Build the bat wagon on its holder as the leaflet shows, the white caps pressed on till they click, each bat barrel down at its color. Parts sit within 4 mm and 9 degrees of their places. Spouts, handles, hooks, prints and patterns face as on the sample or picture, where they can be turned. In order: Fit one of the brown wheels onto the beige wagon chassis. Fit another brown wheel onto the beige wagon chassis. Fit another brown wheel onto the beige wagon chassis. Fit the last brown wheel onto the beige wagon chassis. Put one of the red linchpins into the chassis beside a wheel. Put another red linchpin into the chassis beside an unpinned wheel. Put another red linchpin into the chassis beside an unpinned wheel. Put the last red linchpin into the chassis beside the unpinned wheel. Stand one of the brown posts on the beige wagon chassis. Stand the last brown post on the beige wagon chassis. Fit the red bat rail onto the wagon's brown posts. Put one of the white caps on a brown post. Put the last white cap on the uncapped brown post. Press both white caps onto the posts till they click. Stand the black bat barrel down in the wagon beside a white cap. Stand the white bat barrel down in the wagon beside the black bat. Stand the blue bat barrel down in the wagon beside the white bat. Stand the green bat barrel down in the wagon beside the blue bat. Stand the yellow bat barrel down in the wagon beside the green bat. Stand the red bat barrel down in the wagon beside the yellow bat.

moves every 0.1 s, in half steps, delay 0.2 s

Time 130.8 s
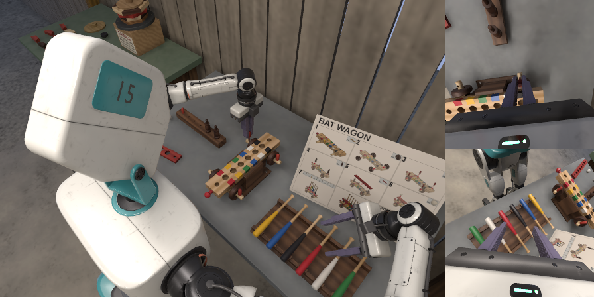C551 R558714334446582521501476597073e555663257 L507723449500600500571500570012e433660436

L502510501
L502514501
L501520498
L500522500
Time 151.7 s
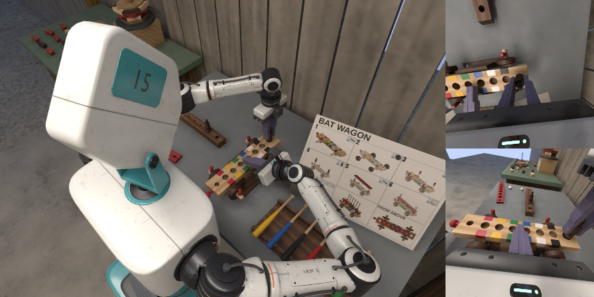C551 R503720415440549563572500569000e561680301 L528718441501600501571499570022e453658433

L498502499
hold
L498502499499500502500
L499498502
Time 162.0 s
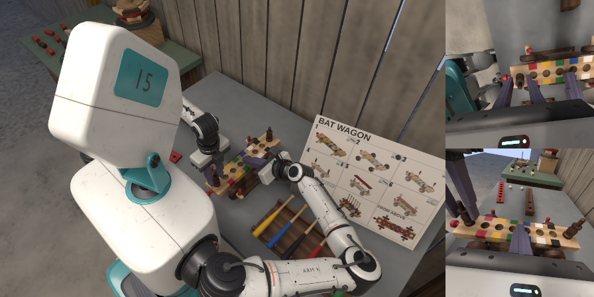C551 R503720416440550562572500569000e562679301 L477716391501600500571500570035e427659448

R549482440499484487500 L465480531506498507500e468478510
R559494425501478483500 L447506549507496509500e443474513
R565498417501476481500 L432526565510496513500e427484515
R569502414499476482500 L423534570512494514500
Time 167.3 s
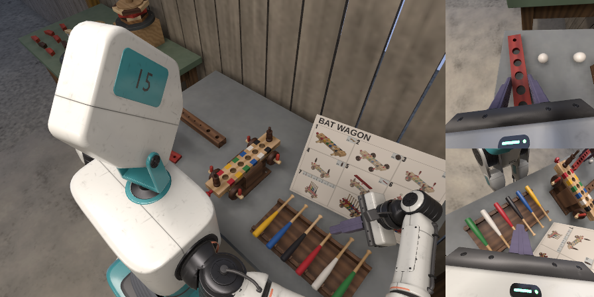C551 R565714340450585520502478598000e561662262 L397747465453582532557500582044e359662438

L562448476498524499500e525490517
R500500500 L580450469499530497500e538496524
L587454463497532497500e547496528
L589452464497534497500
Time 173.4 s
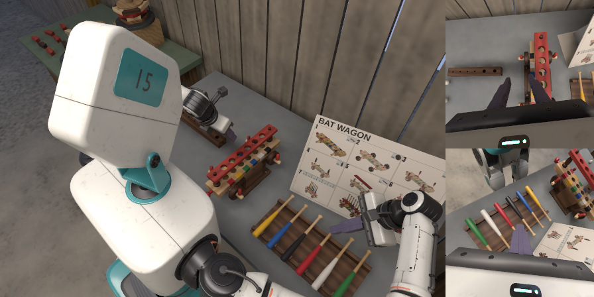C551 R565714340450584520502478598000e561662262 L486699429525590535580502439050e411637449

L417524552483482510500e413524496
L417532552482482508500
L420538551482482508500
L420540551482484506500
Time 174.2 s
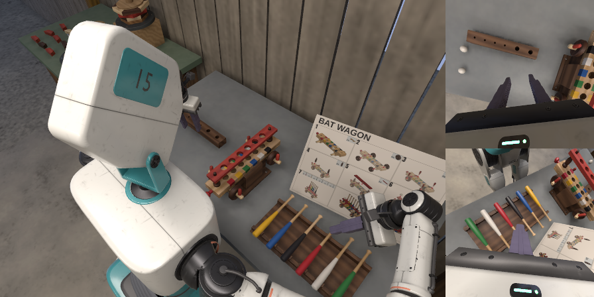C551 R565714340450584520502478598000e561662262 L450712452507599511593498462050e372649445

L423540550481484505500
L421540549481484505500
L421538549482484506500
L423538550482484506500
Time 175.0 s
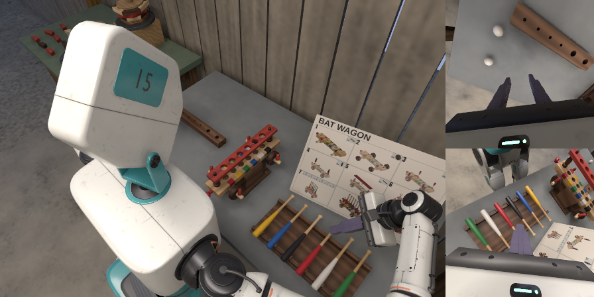C551 R565714340450584520502478598000e561662262 L416730474501598482599497487050e358656438

L431532545485486505500
L444526540490488504500
L461520527492492503500
L476512516495494502500
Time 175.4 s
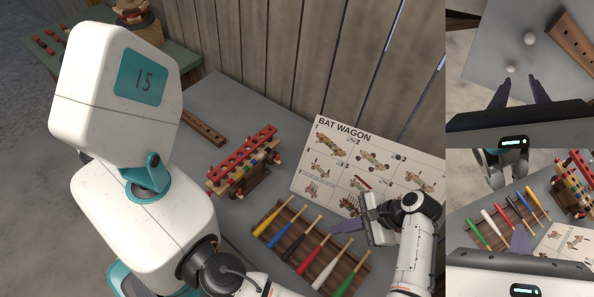C551 R565714340450585520502478598000e561662262 L400737485501595469600499498050e363657441

L488504508
hold
L500500500
hold
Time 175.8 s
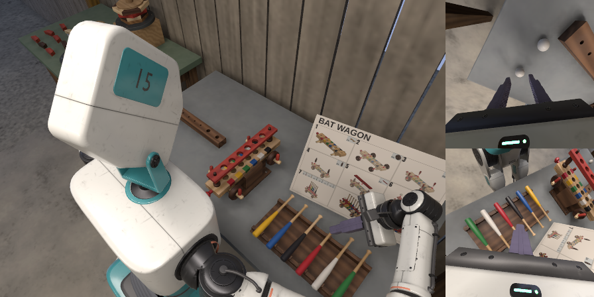C551 R565714340450585520502478598000e561662262 L396739488501594465600500501050e368658443

L500502500
L502508501
L502516501
L502528501
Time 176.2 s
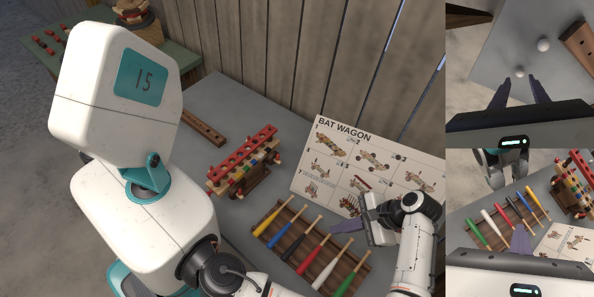C551 R565714340450585520502478598000e561662262 L396740488501594466600500501050e367658443

L503536499
L502532501
L502520501
L500510500
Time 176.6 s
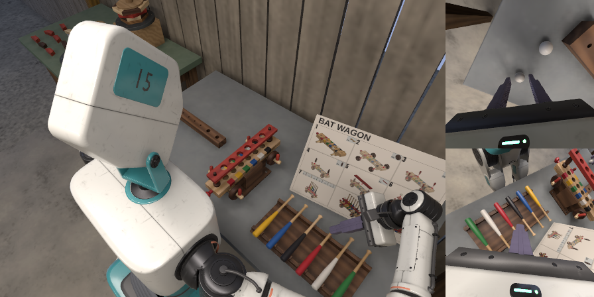C551 R565714340450585520502478598000e561662262 L396746488500594466600500501050e369660444

hold
hold
L500500500500500500460
L500500500500500500460
L500500500500500500460
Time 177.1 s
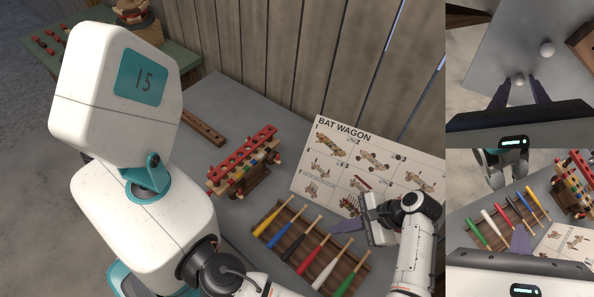C551 R565714340450585520502478598000e561662262 L396748488501594466600500501050e370661444

hold
L500500500500500500460
hold
hold
hold
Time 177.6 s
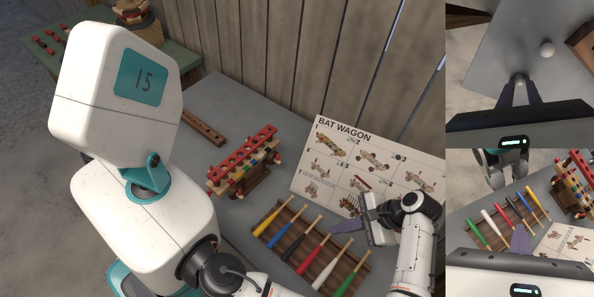C551 R565714340450585520502478598000e561662262 L396748488501594466600500501028e370661444

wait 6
L500488500
L503476497
L514462482
L529452467
L544450447
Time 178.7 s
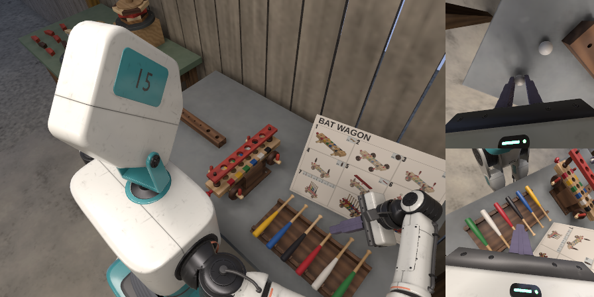C551 R565714340450585520502478598000e561662262 L397744487501594466600500501028e369660444

L556454433
L562456424497502501500
L565454423
L565456423
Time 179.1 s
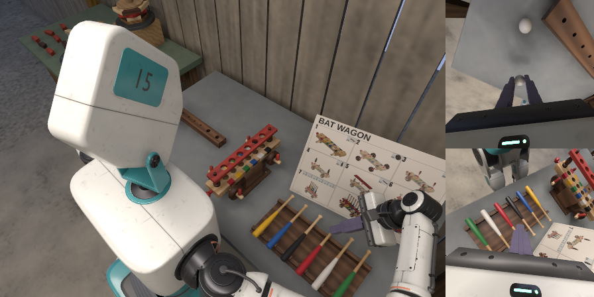C551 R565714340450584520502478598000e561662262 L407734475500594467600500501028e361657440

L565456423
Re501500498 L565456423e504486502
L565456423
L564456425
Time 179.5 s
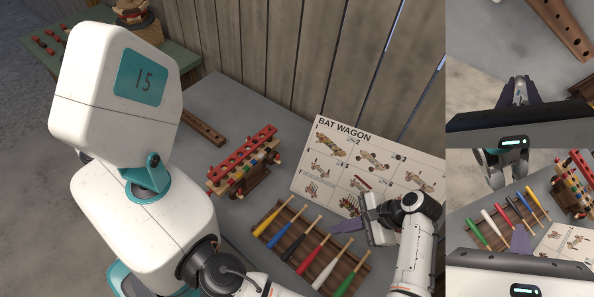C551 R565714340450585520502478598000e561662262 L421724458499594467600501500028e359656439

L562456424
L565454423
L565456423498502499500
L564456425e545474521
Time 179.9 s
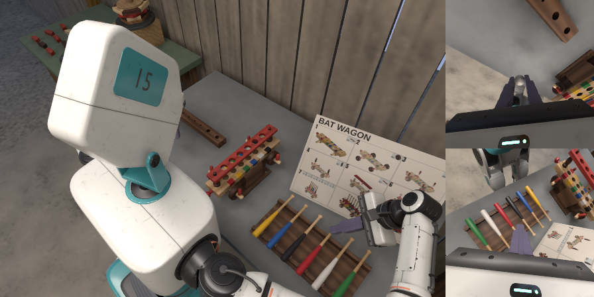C551 R565714340450585520502478598000e561662262 L435714441499594466600501500028e363653441

L564456425
L564460425
L564466425
L565474423
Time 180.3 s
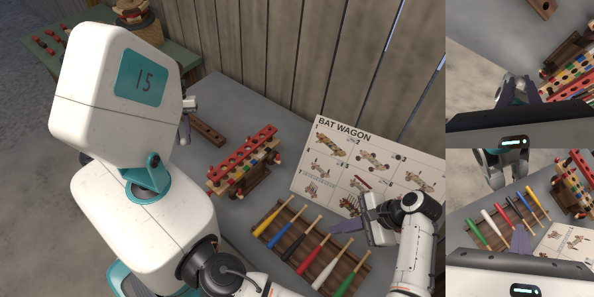C551 R565714340450585520502478598000e561662262 L449705424499594466600501499028e373648445

L565482421e574470514
L565494421e583470509
L565502423e585478505
L560510430499502497500e580486501
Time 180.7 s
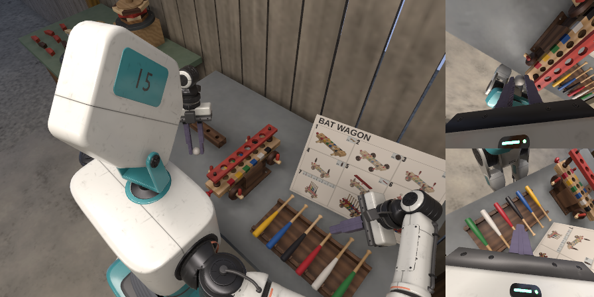C551 R565714340450585520502478598000e561662262 L463700407499594466600501499028e389642449

L551512441
L537512459
L522508474
L509504489
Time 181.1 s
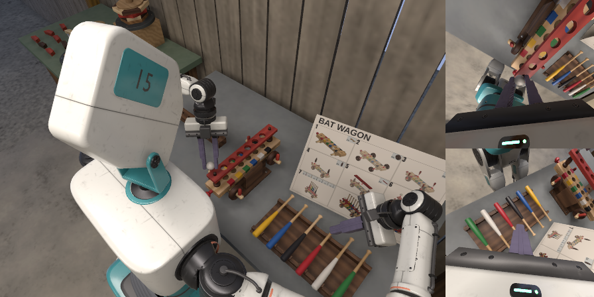C551 R565714340450585520502478598000e561662262 L475702393499594466600501498028e407639450

hold
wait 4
L499500502
hold
hold
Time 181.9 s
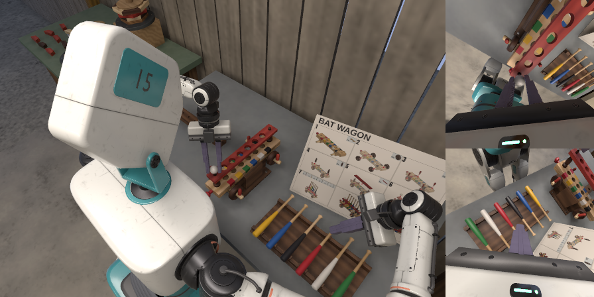C551 R565714340450585520502478598000e561662262 L477703390499594466600500498028e411639449

hold
L500504500
L501506498
L501510498
L501512498
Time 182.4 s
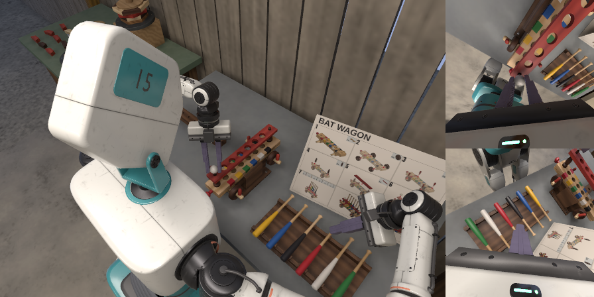C551 R565714340450585520502478598000e561662262 L477703391499594466600500498028e411639449

L500514500
L500514500
hold
L500502500
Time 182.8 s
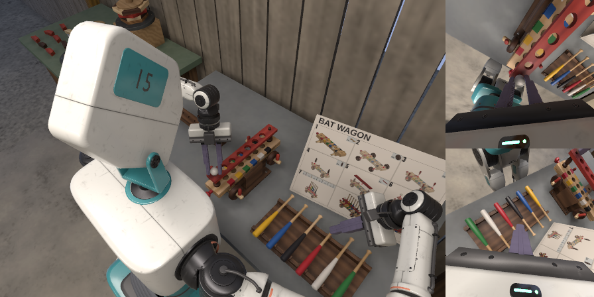C551 R565714340450585520502478598000e561662262 L477705390499594466600500498028e411640450

hold
hold
L500502500500500500513
hold
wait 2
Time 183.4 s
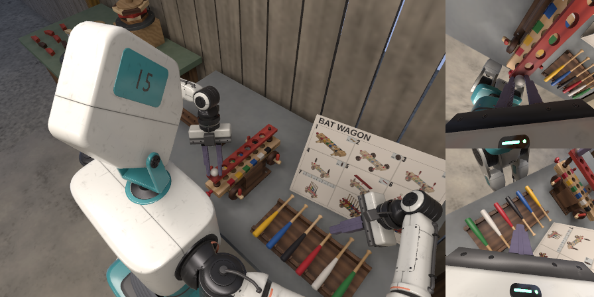C551 R565714340450585520502478598000e561662262 L477706390500594466600500498028e411641450

hold
hold
R495498502500498500540 L500494500
R489496506501498498540 L500484500
R474492515500494494540 L499472502500498500500
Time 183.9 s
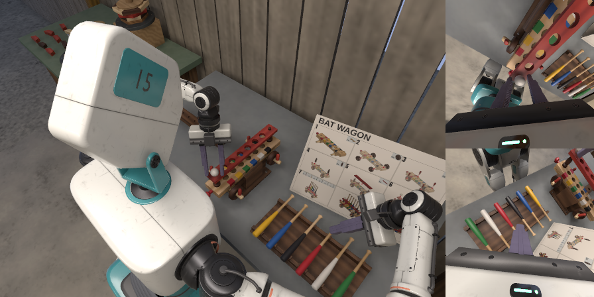C551 R565714340450585520502478598000e561662262 L477706390499594466600500498041e411641450

R458488523499490491540 L499460502501496498500e492474494
R439482533500486489540 L489472521504490500509
R427478541501484487533 L473502554508482501500
R420476547499482487500 L459524576510478502500
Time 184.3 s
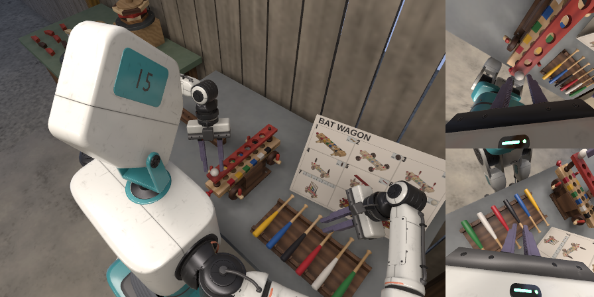C551 R558712344454587517495478598028e561661263 L477700391501594466600499501041e410638449

R417476548499482487500 L453532587511478505500
R418476546500482485500e515484558 L451534590513478505500e428514496
R418474546502482486500 L453532591513476505500
R418474546501482487500 L451530590513476505500
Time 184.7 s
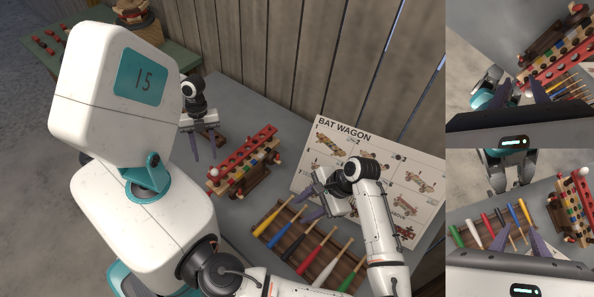C551 R540707354462592511480480596050e564660272 L468705408504596474599501517050e396640450

R418476546501482487500 L451532590513478505500
R418476546499482487500 L451534590513478505500
R420474547499482487500 L451532590513478505500
R420476547501482487500e482464601 L451530590513478505500
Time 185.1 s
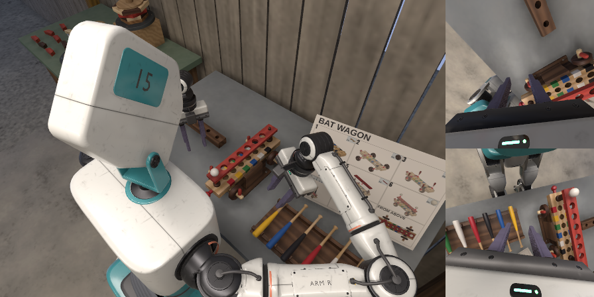C551 R522701364471595506464483592050e566656289 L457712428504599483594502534050e381645448

R420480547502482486500 L451532590513478505500
R420484547502482486500 L451532590514476504500
R419490548500480485500 L451530590514476504500
R420498547500480485500 L450530589513478505500e477506488
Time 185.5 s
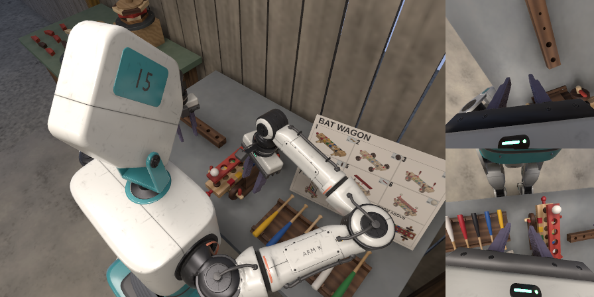C551 R504696375482598503450488586050e562648312 L447719448502600493587502550050e371649445

R420506547502480486500 L450532589512478507500
R425510545501482487500 L452530588514478508500
R436512538501484487500 L450530589515478511500
R453512530502488490500 L448530589515476511500
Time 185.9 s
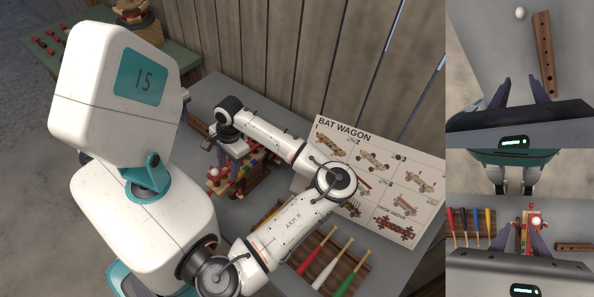C551 R487696385493600500437496578050e550642334 L436726467499600502577500564050e366652442

R468510519502492494500 L448530589514476512500
R483506510501496498500 L448530589513478516500
L448530587512478518500e536498517
L451526581512478518500e542498520
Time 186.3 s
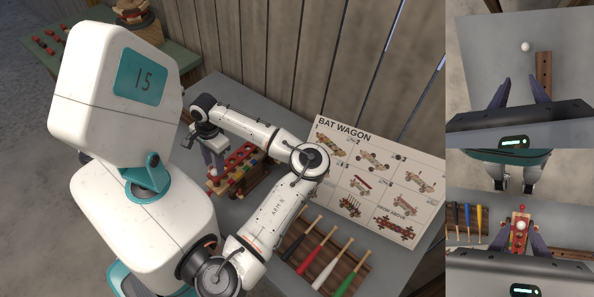C551 R477699391500600500431500572050e538640346 L424732487489599511564499577050e367653443

L457522573512482518500e542502518
L466518555509486515500e534502512
Re501496498 L479510535507490509500
L490504518
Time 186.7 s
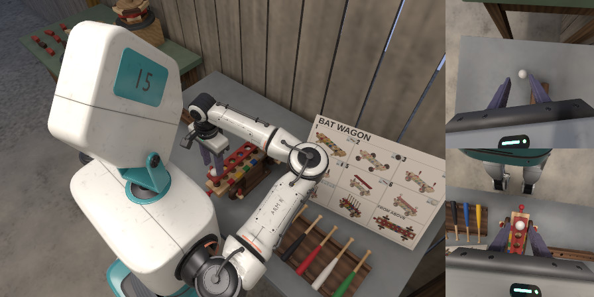C551 R477699391500600500431500572050e537640347 L414738504474595515552501586050e375653447

L497502507
L499502502502500501500
hold
hold
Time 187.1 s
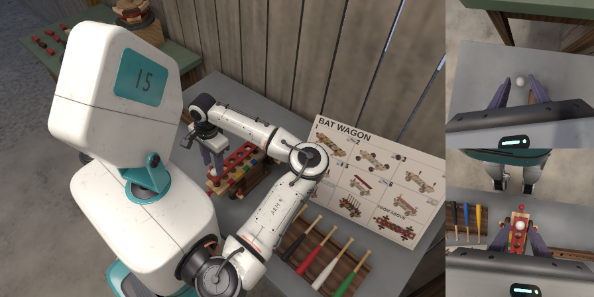C551 R477699391500600500431500572050e537640347 L412739508470594516549500587050e379653448

L500506500
L502516501
L503528499
L503536499
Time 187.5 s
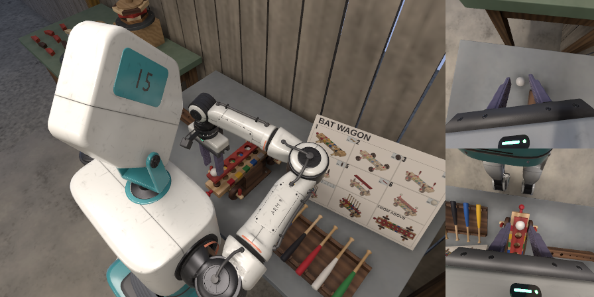C551 R477699391500600500431500572050e537640347 L412740507470594517549500587050e379654448

L503532499
L503522499
hold
L500502500
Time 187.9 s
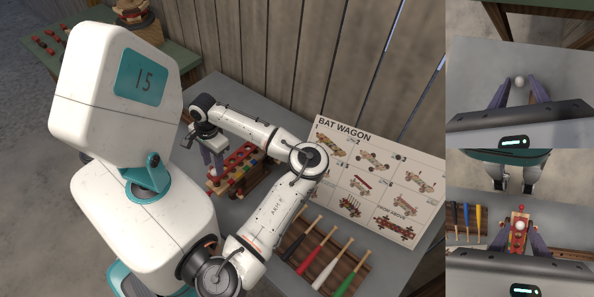C551 R477699391500600500431500572050e537640347 L412747507470594517549500587050e381656449

L500500500500500500460
L500500500500500500460
L500500500500500500460
hold
L500500500500500500467
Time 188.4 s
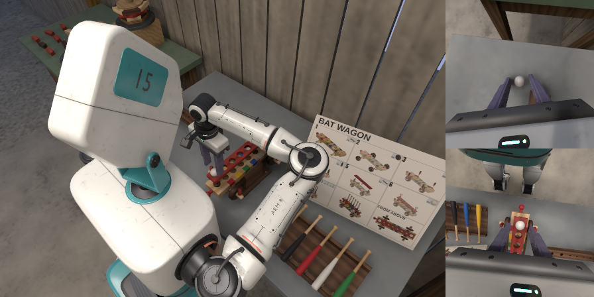C551 R477699391500600500431500572050e537640347 L412748507470594517549500587043e381656449

hold
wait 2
L500490500
L503476499
L515458491500506500500
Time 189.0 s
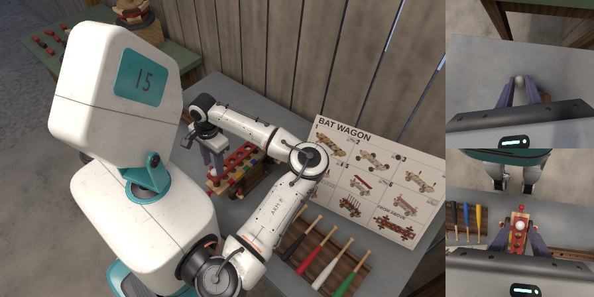C551 R477699391500600500431500572050e537640347 L412748507470594517549500587028e381656449

L533446483500514500500
L553440472500524500500
L567440463500530500500
L576440458499532502500e513472501
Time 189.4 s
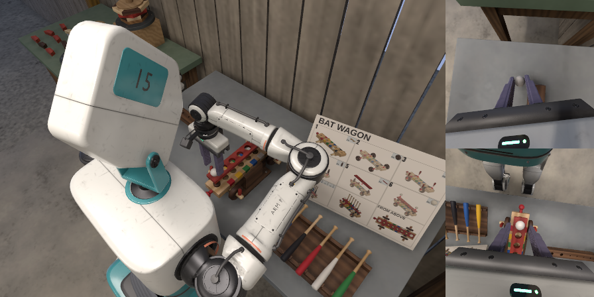C551 R477699391500600500431500572050e537640347 L417738505472594519555500583028e379654448

L579440457497532501500
L578438459497534501500
L578440459498534499500
L579440457500532500500
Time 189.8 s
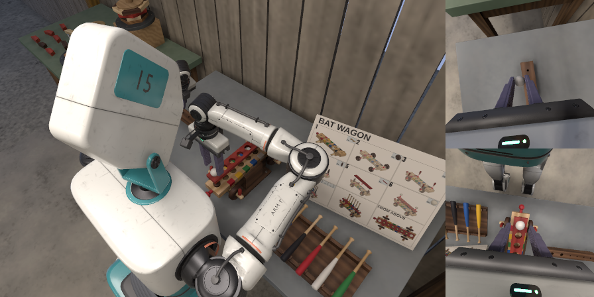C551 R477699391500600500431500572050e537640347 L434724496477594526574500567028e381649448

L579440457500532500500
L578442459500534500500e536468502
L578444459498534499500
L581450458498532499500
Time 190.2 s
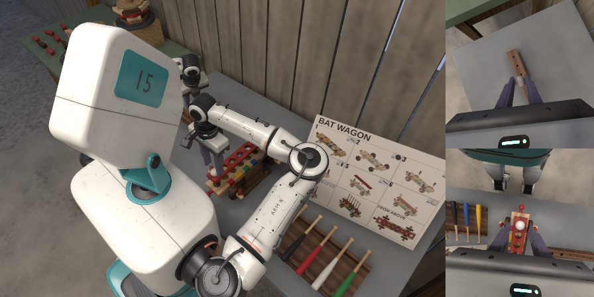C551 R477699391500600500431500572050e537640347 L451711486484594531589500546028e388644449

L582458454498532499500
L585466453500534500500
L587476452500534500500e556478495
L589488453501534498500e559482494
